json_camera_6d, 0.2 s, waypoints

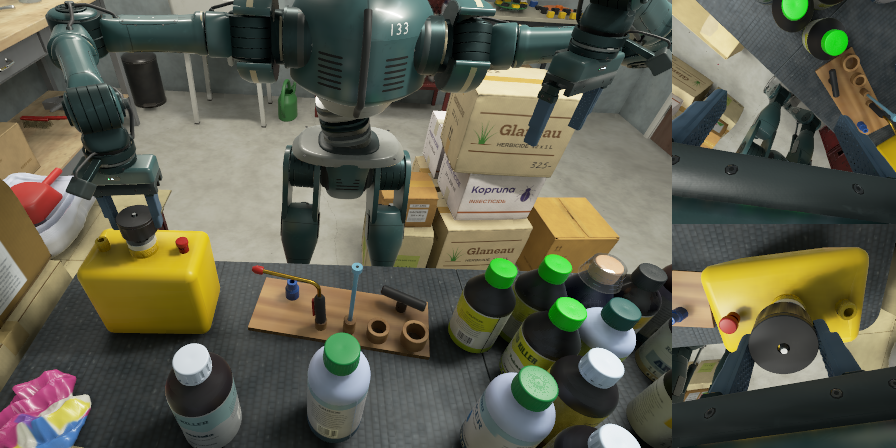R -347 -6 685, -6 74 67, -99 5 -14, 58. L 361 -156 646, -5 75 66, -85 32 -43, 110. Base. Camera 731, 6 -74 -66
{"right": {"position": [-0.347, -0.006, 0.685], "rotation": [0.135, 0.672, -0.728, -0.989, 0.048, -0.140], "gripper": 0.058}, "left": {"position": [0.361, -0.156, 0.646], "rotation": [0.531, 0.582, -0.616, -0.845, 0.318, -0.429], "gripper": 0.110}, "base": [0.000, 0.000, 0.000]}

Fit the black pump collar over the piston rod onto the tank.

{"right": {"position": [-0.351, 0.018, 0.707], "rotation": [0.125, 0.667, -0.735, -0.990, 0.038, -0.134], "gripper": 0.048}, "left": {"position": [0.360, -0.156, 0.646], "rotation": [0.531, 0.582, -0.616, -0.845, 0.318, -0.429], "gripper": 0.110}, "base": [0.001, 0.001, 0.000]}
